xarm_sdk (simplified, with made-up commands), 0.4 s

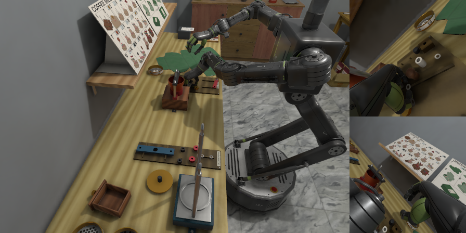R 514 -222 221, 44 24 -87, 77 40 50, 31, tips 15 24 124, 23 70 125, 6 70 125, -10 40 66, -21 39 60. L 518 -158 10, 1 11 -99, -99 -15 -3, 11, tips 17 -28 107, 18 -65 108, 6 -43 74, -10 -40 66, -22 -39 60. Base. Camera 448 977 760, 11 -74 -66, -99 -14 0
right.set_servo_cartesian([513.5, -221.8, 221.3, 149.9, -0.3, 117.7])
right.set_gripper_position(276)
right.move_thumb(15.2, 23.7, 124.0)
right.move_index(23.3, 69.8, 125.4)
right.move_middle(6.0, 70.1, 125.4)
right.move_ring(-10.1, 40.1, 66.1)
right.move_little(-21.4, 38.6, 59.7)
left.set_servo_cartesian([518.5, -157.9, 10.5, -178.4, 6.2, -81.3])
left.set_gripper_position(97)
left.move_thumb(17.1, -28.5, 106.8)
left.move_index(17.5, -65.5, 107.8)
left.move_middle(6.3, -43.3, 73.8)
left.move_ring(-9.9, -40.1, 66.1)
left.move_little(-21.7, -39.0, 59.7)
base.move(0.0, 0.0, 0.0)

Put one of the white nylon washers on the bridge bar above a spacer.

right.set_servo_cartesian([513.6, -221.6, 221.3, 149.9, -0.3, 117.7])
right.set_gripper_position(277)
right.move_thumb(14.8, 23.1, 124.0)
right.move_index(23.2, 70.1, 125.4)
right.move_middle(6.0, 70.6, 125.4)
right.move_ring(-10.2, 40.1, 66.2)
right.move_little(-21.0, 38.7, 59.7)
left.set_servo_cartesian([518.6, -157.6, 10.6, -178.4, 6.2, -81.3])
left.set_gripper_position(23)
left.move_thumb(17.1, -33.5, 106.8)
left.move_index(18.7, -58.2, 108.0)
left.move_middle(6.3, -43.4, 73.9)
left.move_ring(-9.9, -40.1, 66.2)
left.move_little(-21.5, -39.0, 59.8)
base.move(-0.1, 0.0, 0.0)
